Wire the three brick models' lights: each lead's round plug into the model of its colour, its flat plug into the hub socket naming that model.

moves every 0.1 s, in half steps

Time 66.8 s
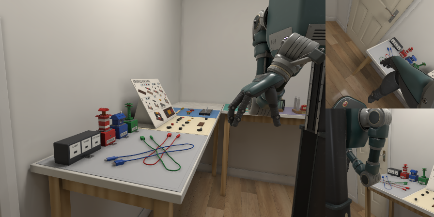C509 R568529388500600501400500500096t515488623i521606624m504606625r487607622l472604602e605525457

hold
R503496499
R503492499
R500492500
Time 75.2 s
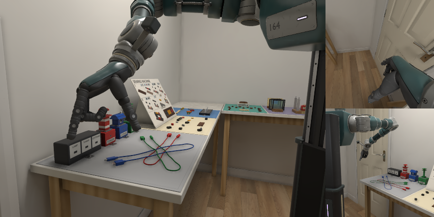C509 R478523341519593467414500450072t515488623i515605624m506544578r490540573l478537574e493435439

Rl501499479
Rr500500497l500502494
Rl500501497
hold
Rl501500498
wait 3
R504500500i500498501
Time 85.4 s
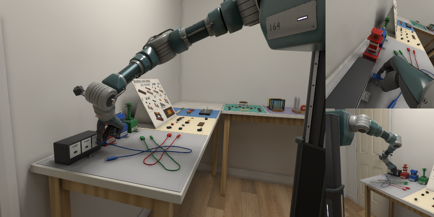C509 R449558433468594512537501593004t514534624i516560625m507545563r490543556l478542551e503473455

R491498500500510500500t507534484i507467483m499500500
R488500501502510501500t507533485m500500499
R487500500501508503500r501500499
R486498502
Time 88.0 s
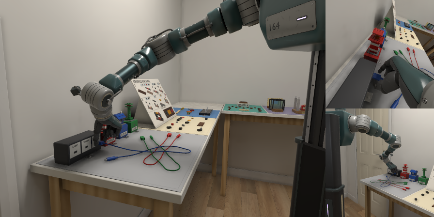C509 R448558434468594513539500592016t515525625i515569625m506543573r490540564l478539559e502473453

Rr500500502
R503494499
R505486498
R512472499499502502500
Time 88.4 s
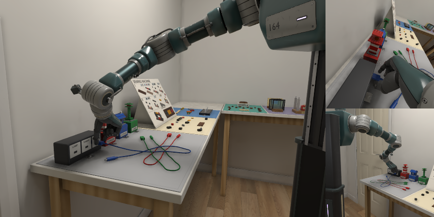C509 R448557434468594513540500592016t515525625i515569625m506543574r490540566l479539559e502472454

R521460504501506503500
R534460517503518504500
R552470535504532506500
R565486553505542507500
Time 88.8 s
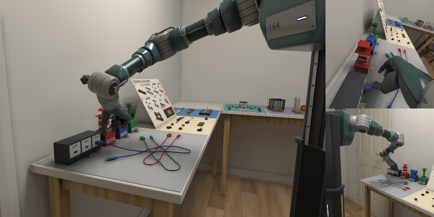C509 R455550438467593519551501586016t515525625i515569625m506543574r490540566l479539559e505469461

R575500564505550507500e525498544
R578510568507554508500
R578520568508554506500
R574526566509552504500
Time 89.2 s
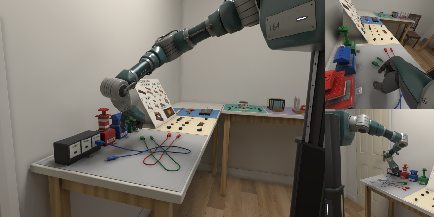C509 R473552455474589537582501557016t515525625i515569625m506543574r490540566l479539559e511470470

R569530563509550504500
R557528551507542504500
R539520535505528503500
R522512518502516501500
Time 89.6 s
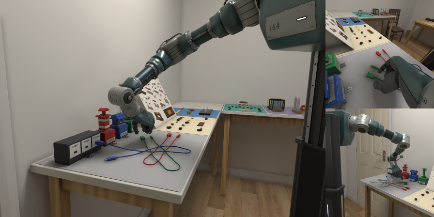C509 R483558466483586547595501533016t515525625i515569625m506543574r490540566l479539559e516472476

R511504505
hold
hold
R501504503
R499510511
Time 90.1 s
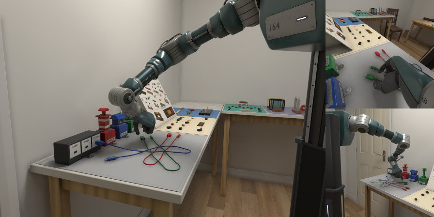C509 R484558467484587547595501531016t515525625i515569625m506543574r490540566l479539559e517472476

R499518520503500499500
R499524524
R499526520500500500500
R499522515
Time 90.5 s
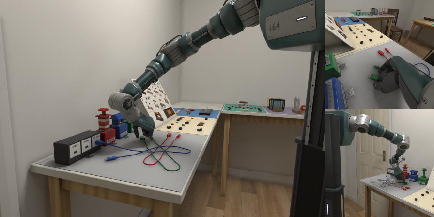C509 R483563471485586548595500531016t515525625i515569625m506543574r490540566l479539559e517474475

R500516509
R503510504
R502504501
hold
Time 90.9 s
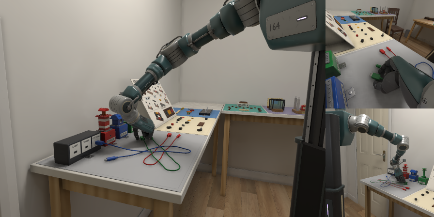C509 R483566473484586548595500531016t515525625i515569625m506543574r490540566l479539559e517475475

hold
Rt499503500i500498500
Rt499505500i500495500
hold
Rt499506500i500495500
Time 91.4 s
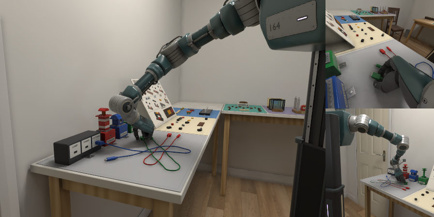C509 R482566473484586548595500531012t515527625i515566625m506543574r490540566l479539559e517475475

Rt500506499i501495500
Rt500507499i501495500
Rt499507499i500495500
Rt499501500i500499500
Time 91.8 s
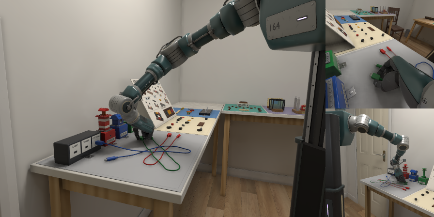C509 R482566473484586548595500531007t516531625i515561626m506543574r490540566l479539559e517475475

Rt500507498i501494498m500500499r500500499l500500499
Rt500514495i502488495m500500497r500500497l500500497
Rt501519494i503484494
Rm500500497r500500497
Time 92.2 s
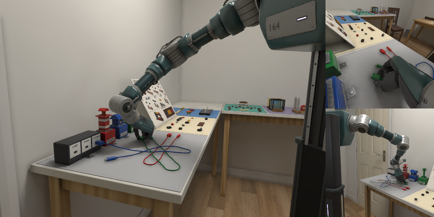C509 R482566473484586548595500531005t516532624i516559625m506543572r490540563l479540557e517475475

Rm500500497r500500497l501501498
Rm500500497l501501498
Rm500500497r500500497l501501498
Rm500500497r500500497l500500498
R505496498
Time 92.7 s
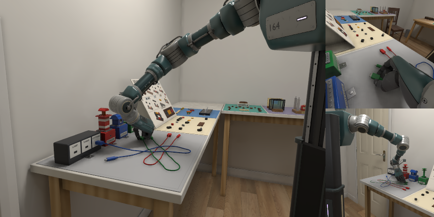C509 R482566473484586548595500531005t516532624i517560625m506543568r490540560l479541555e517475475

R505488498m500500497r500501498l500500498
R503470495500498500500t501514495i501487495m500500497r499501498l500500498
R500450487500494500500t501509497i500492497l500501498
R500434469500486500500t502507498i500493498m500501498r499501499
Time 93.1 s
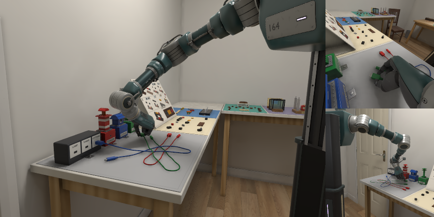C509 R483560472483587547594500533005t515532624i516560625m506544564r490541557l479541552e518472477

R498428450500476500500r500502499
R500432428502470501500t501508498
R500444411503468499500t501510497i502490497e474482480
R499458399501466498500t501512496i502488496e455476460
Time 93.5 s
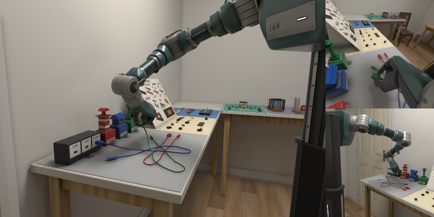C509 R482546457474586543585500552006t516532624i516561625m506545563r490543556l478541551e515467477

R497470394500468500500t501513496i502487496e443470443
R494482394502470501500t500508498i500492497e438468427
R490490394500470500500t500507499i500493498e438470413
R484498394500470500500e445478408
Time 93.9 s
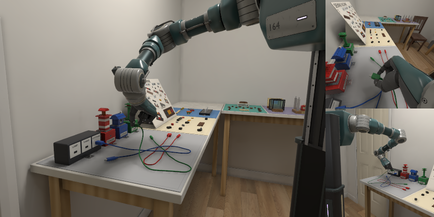C509 R480542434464586536571500571006t516532624i516560625m506545563r490543556l478541551e502461461

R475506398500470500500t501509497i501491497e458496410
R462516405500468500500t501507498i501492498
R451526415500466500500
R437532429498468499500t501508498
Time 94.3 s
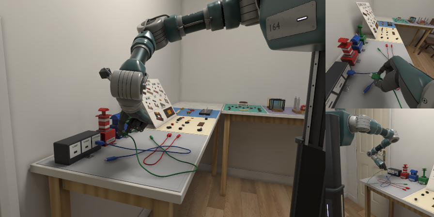C509 R471545413457586527552499585006t516532624i515561625m506545563r490543556l478541551e495462442

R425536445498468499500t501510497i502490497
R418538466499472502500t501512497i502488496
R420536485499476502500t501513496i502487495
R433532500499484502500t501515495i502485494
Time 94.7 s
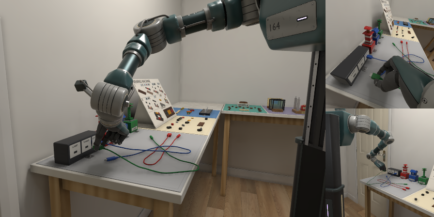C509 R456553405453586518535500594005t516532624i516560625m506545563r490543556l478541551e494465431

R449526508t502517494i503484494
R469518509500498500500
R483510507500498500500
Rt501513496i502486495
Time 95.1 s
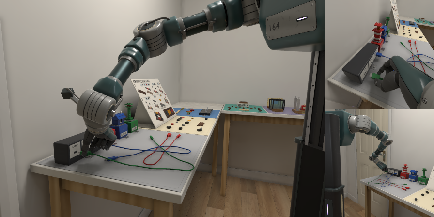C509 R446558406452587515530500595005t516533624i517560625m506545563r490543556l478541551e495468428

R501500503t500508498i500491497
Rt500506498i500493498
Rt501507498
R501498498
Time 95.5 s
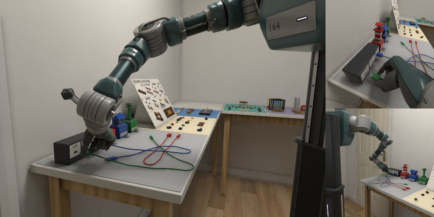C509 R446558406452587515530500595006t516532624i516560625m506545563r490543556l478541551e495468428

R496498500499502497500
R490498502498504495500
R489500504499502493500
R492500503500502496500
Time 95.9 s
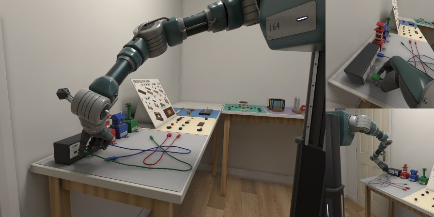C509 R444559407456588515531499595006t516532624i516560625m506545563r490543556l478541551e495468427

R492498503
R495496502
R495496502500500500500
R495498502500502500500
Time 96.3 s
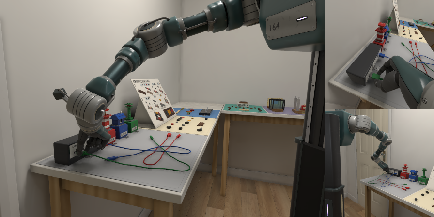C509 R442559407456589516532499595006t516532624i516560625m506545563r490543556l478541551e495468426

R496498500498504499500
R497498501497506501500t501508498i501492498
R497498501t502510498i502490497
Rt502512497i502488496
